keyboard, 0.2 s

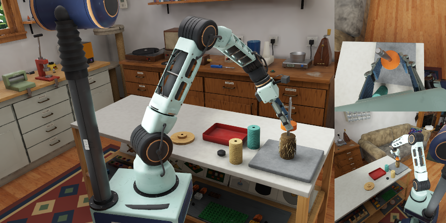R 428 544 1101, 48 86 -16, -32 0 -95, 57. Base. Camera 726, -4 38 92, 100 9 0

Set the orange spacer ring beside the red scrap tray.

> r39 x8
